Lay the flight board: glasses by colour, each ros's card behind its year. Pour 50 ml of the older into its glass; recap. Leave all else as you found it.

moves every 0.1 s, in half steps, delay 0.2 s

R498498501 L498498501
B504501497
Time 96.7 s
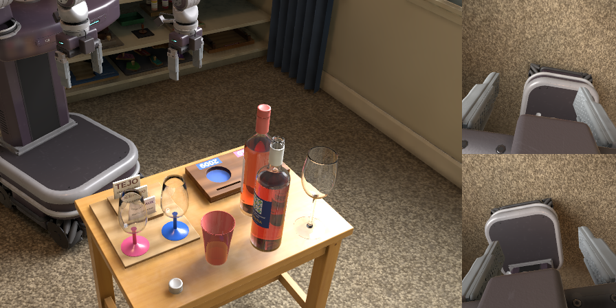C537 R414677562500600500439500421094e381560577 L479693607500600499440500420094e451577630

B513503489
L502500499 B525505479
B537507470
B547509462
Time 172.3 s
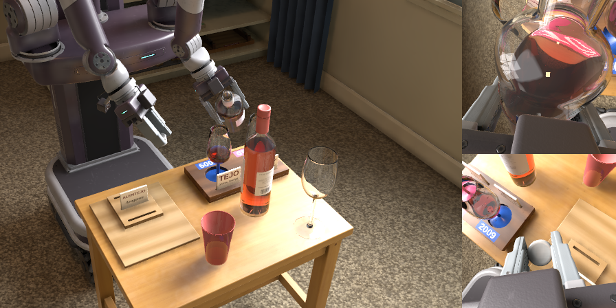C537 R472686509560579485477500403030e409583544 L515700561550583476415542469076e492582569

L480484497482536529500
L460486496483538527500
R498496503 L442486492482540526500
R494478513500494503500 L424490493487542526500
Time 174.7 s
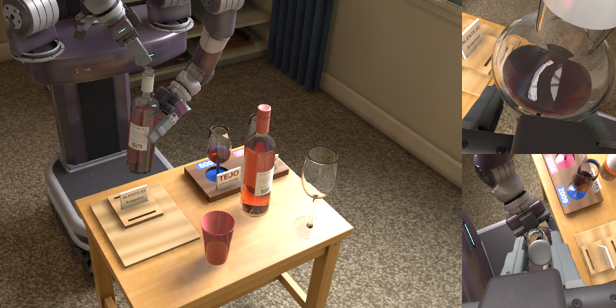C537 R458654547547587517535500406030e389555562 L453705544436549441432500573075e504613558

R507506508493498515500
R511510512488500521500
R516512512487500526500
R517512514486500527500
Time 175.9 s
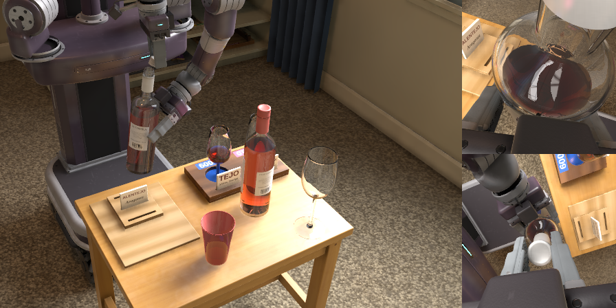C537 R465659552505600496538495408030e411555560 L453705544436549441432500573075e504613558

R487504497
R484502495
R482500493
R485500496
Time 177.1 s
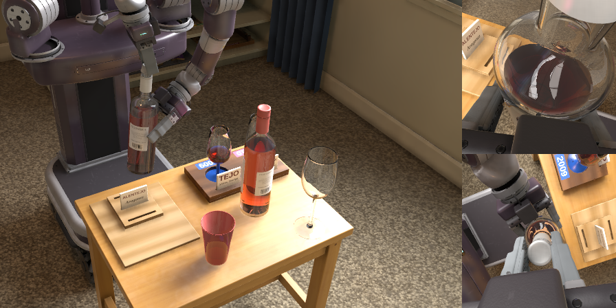C537 R461663551527596505537494407030e402554559 L453705544436549440432501573075e504613558

R503506500
R503504502500500497500
hold
R502502504
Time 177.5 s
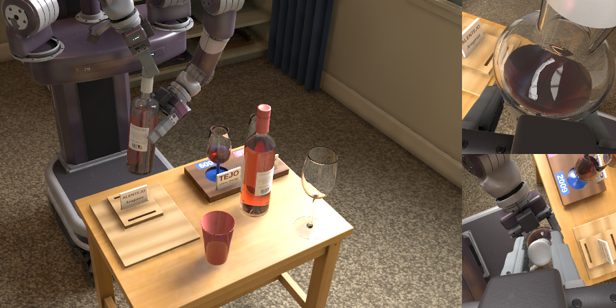C537 R461663550536593508536494407030e401555559 L453706543436549441432500573075e504613558

hold
R502502504500500497518
R502500504
R502496504498498499507
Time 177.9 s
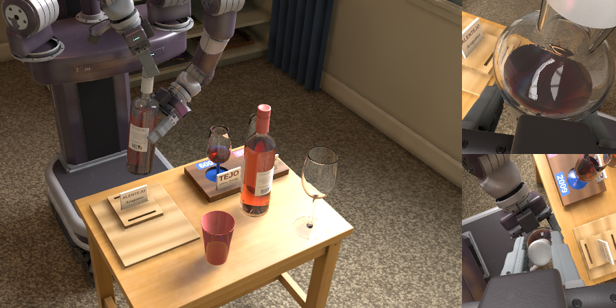C537 R461664550536593508536494407032e400555559 L453706543436549441432500573075e504613558

R500496503493492505500
R499500502487484513500
R498504503481474521500
R496504502473464527500e532502505
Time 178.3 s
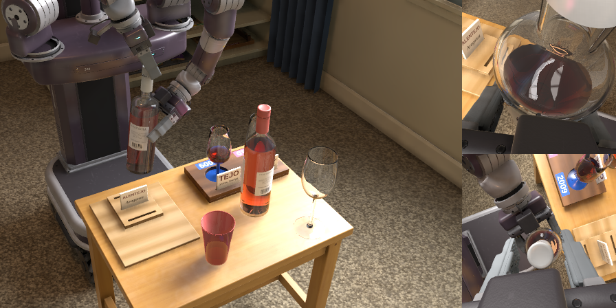C537 R461664551535594507538493408054e401554559 L453705544436549441432500573075e504613558

R496504499471452530500
R495504496473440530500
R495504496481434531500
R494504498486432530500
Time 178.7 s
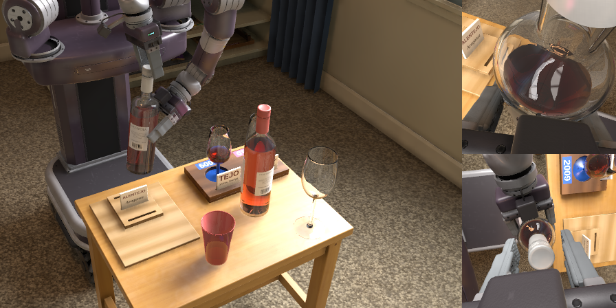C537 R461665551513599496569488428054e411555560 L453705544436549441432500573075e504613558

R494502498494440526500
R494500498500452523500
R497500498502466517500
R498500499501478511500
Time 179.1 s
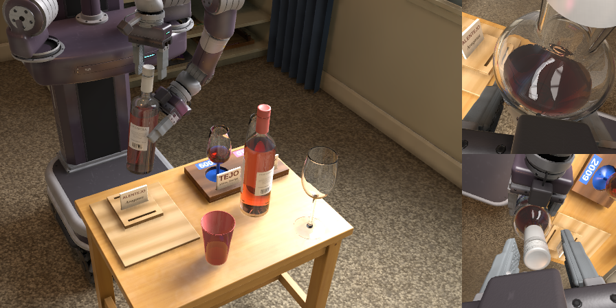C537 R460666550496599490594500465054e416557560 L453705544436549441432500573075e504613558

R497500500501490506500
hold
hold
hold
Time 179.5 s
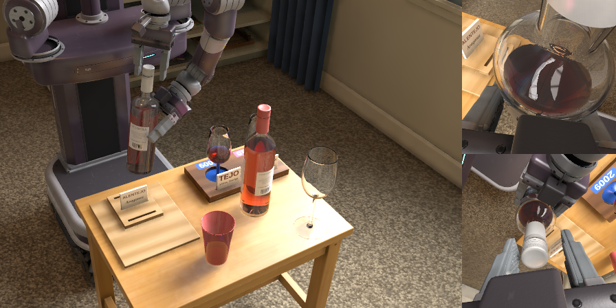C537 R460666549489599490598510484054e420558560 L453705544436549441432500573075e504613558

hold
hold
R497498500
hold
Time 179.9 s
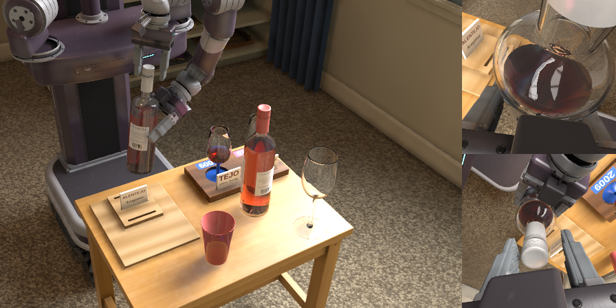C537 R460666549489599490598510483054e420558560 L453705544436549441432500573075e504613558

hold
hold
R495494503500498500487
R492492507500498500460
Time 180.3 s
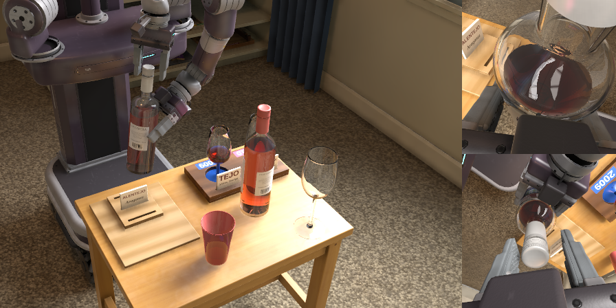C537 R460666549489599490598509483054e420558560 L453705544436549441432500573075e504613558

R493494505500500500460
R498496503500500500490 L500494503498500499500
R499496502500500500490
R499498502498508499490
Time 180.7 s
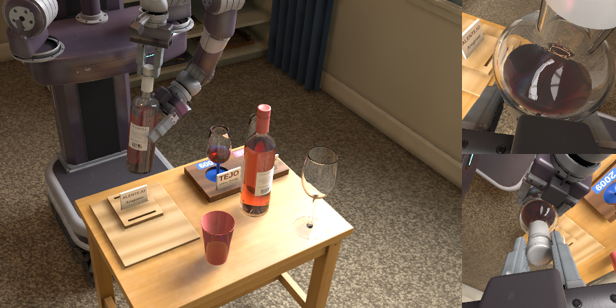C537 R459665550489599489598510484030e418557560 L453705544436549441432500573075e504613559

R497498500495544493500
R497498500492582491500
R499498502490600490500
R499498502489602488500
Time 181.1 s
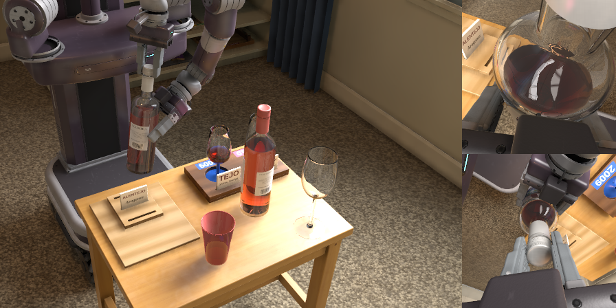C537 R459665550489599489592506461030e418557560 L453705544436549441432501573075e504612559

R499498502489600488500
R498498503489602488500
R499498502489602488500
R499500502490602487500
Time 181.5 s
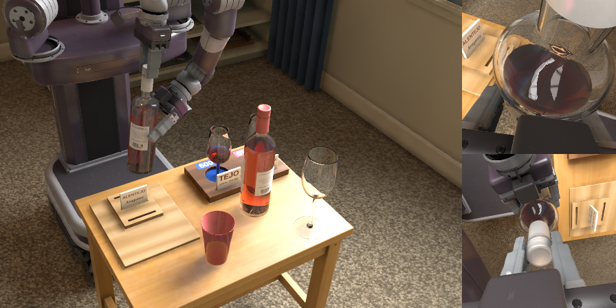C537 R459665550488599489538494408030e418558560 L453705544436549440432501573075e504613559

R499500502490604487500
R498498503490602487500
R498498503488602486500
R499500502487604487500
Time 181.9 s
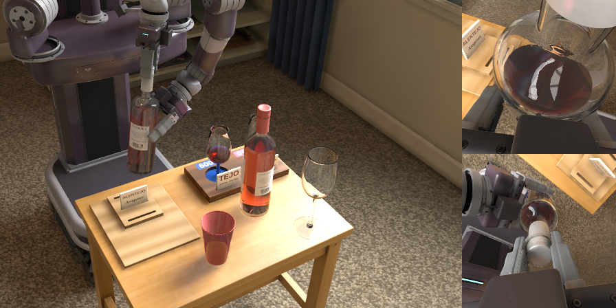C537 R459665550488599489461485409030e418558560 L453705544436549440432502573075e504613559

R499500502490602487500
R499500502490602487500
R499498502487600487500
R500500503487602487500
